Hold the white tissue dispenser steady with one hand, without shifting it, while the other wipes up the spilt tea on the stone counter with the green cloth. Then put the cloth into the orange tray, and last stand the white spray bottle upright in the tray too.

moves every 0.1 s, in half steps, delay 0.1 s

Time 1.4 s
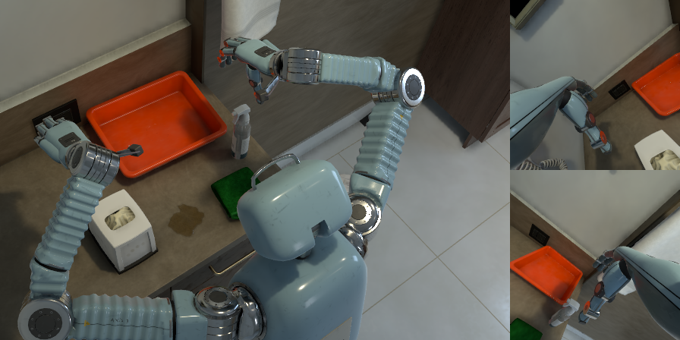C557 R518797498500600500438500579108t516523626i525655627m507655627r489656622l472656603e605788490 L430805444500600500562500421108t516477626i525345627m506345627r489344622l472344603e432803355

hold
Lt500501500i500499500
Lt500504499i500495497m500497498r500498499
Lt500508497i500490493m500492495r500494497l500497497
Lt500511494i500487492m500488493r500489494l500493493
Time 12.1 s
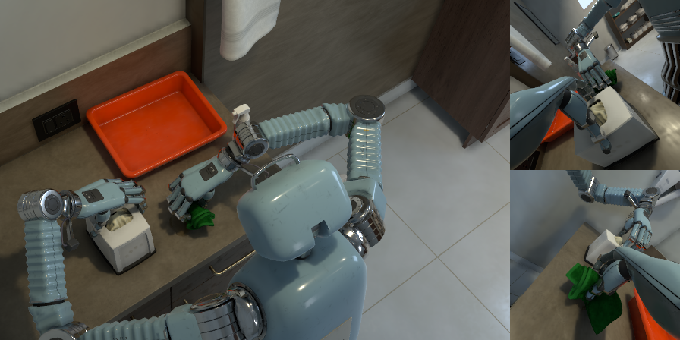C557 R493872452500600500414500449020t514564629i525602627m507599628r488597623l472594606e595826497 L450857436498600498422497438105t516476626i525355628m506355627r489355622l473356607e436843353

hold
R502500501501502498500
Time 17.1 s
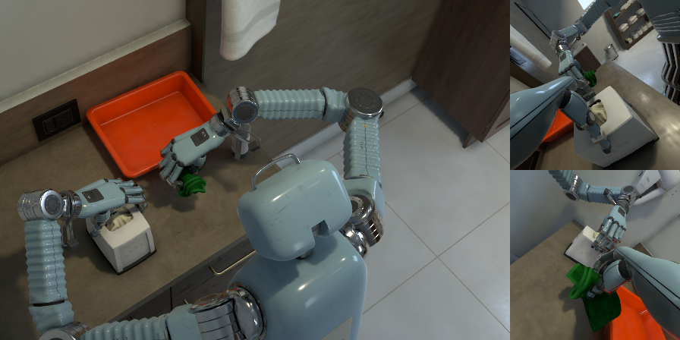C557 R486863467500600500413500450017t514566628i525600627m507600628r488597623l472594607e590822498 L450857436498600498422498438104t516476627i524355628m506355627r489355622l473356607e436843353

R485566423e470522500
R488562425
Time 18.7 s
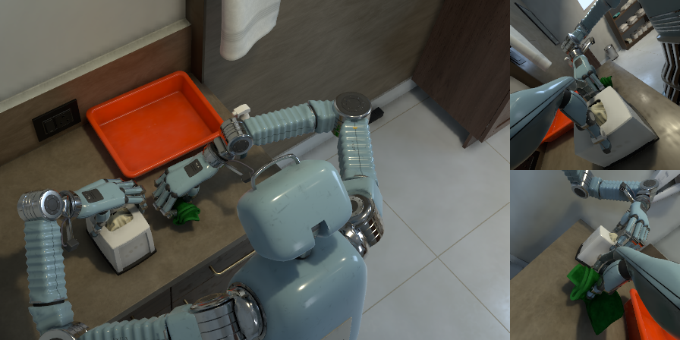C557 R484870457500600500413499450017t514567628i525600627m507600628r488597623l472594607e587824498 L450857436498600498422498438104t516476627i525355628m506355627r489355622l473356607e436843353

R513448564
R509464546
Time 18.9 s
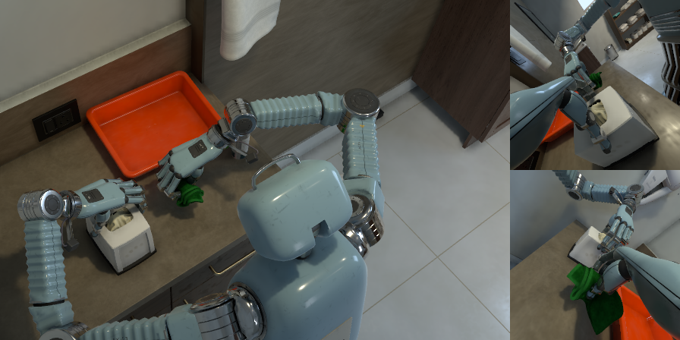C557 R486861468499600499413499450017t514567628i525600627m507600628r488597623l472594607e592820498 L450857436498600498422498438104t516476627i525355628m506355627r489355622l473356607e436843353

R505480523
hold
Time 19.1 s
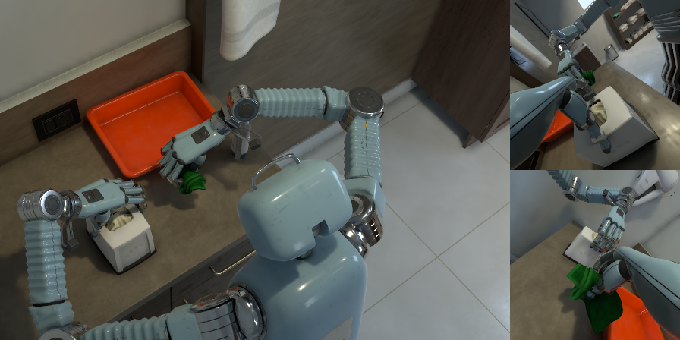C557 R487858472499600499413499450017t514567628i525600627m507600628r488597623l472594607e592819498 L450857436498600498422498438104t516476627i525355628m506355627r489355622l473356607e436843353

hold
hold
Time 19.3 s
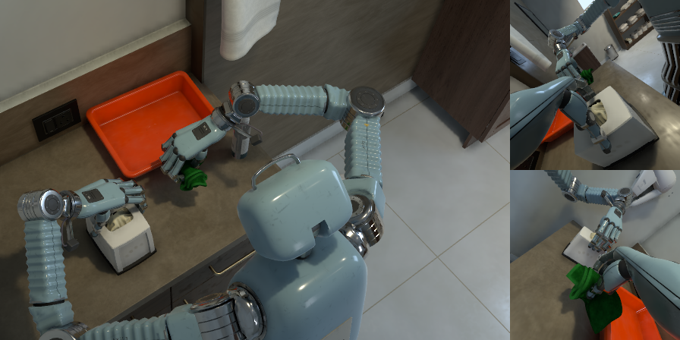C557 R487858472500600499413499450017t514567628i525600627m507600628r488597623l472594607e592819498 L450857436498600498422498438104t516476627i525355628m506355627r489355622l473356607e436843353

R489500512504504493500e483486502 Lt500498501i500503501m500501500r500501500
R474498527506508489500e466480504 Lt499500500i499500500m500500501r500500501
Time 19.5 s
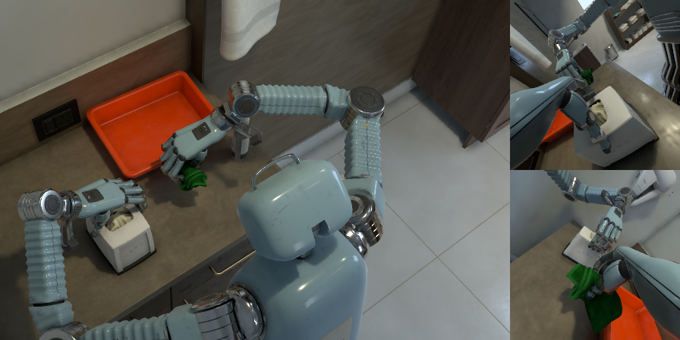C557 R487858472500600500413500450017t514567628i525600627m507600628r488597623l472594607e591818498 L451857436498600498422498438104t516476627i525355628m506355627r489355622l473356607e436843353

R453492548507516483500e441476504 Lt500501499i500498500m500498500r500498500l500498500
R440492563510522478500e422470501 L500498500t500503497i500496500m500496500r500495500l500495500
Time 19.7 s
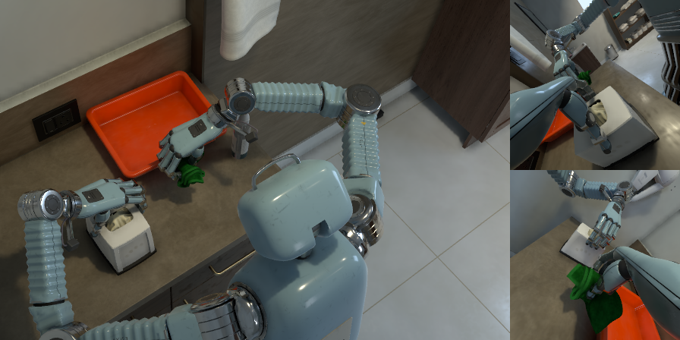C557 R483858476505600502411505454017t514566628i525600626m507600628r488597623l472594607e584816498 L451857436498600498422498438106t516477627i524355628m506354628r489355623l473356606e436843353

R434492571511526476500e412468495 L498488499t500510494i500485496m500483496r500484497l500491498
R437492570510530478500e414470490 L497474496t500512493i500476490m500480493r500479493l499480485
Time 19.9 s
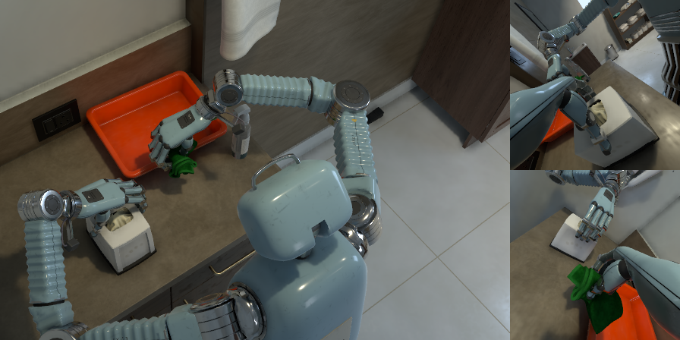C557 R476857484514599504409514462017t514566628i525600626m507600628r488597623l472594607e574813498 L450856436498600498422498438108t516479625i524352628m506352627r489351622l473352606e435843353

R441494566507534483500e425474487 L498448495m500483492r500482492
R446496562507536488500e433478484 L501428489i500490494m500490494r500489493
